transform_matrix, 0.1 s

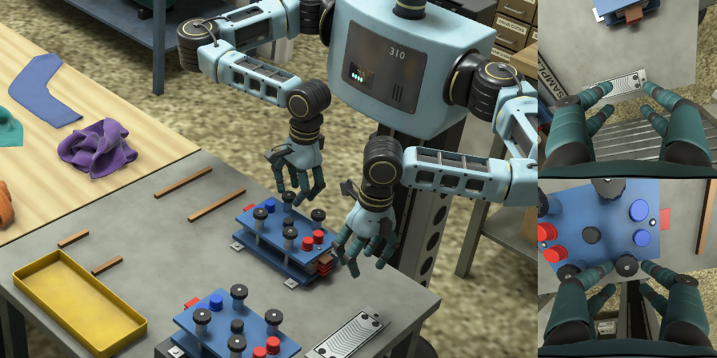R 329 -17 110, 0 0 -100, -17 -99 0, 34, tips 19 -25 131, 19 25 131, -19 25 131, -19 -25 131. L 432 231 144, 0 0 -100, -96 29 0, 37, tips 19 27 131, 19 -27 131, -19 -27 131, -19 27 131. Base. Camera 1442 819 1125, -63 -52 -58, -68 73 9
right matrix: 0.985 -0.170 -0.001 0.329 -0.170 -0.985 -0.003 -0.017 0.000 0.003 -1.000 0.110; gripper: 0.034; thumb: 0.019 -0.025 0.131; index: 0.019 0.025 0.131; middle: -0.019 0.025 0.131; ring: -0.019 -0.025 0.131
left matrix: -0.291 -0.957 0.000 0.432 -0.957 0.291 -0.002 0.231 0.002 -0.001 -1.000 0.144; gripper: 0.037; thumb: 0.019 0.027 0.131; index: 0.019 -0.027 0.131; middle: -0.019 -0.027 0.131; ring: -0.019 0.027 0.131
base: 0.000 0.000 0.000

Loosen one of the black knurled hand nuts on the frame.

right matrix: 0.688 -0.726 -0.003 0.334 -0.726 -0.688 -0.002 -0.007 0.000 0.004 -1.000 0.110; ring: -0.019 -0.024 0.130
left matrix: -0.290 -0.957 0.000 0.432 -0.957 0.290 -0.002 0.231 0.002 0.000 -1.000 0.144; gripper: 0.038; index: 0.019 -0.028 0.131; middle: -0.019 -0.028 0.131; ring: -0.019 0.028 0.131
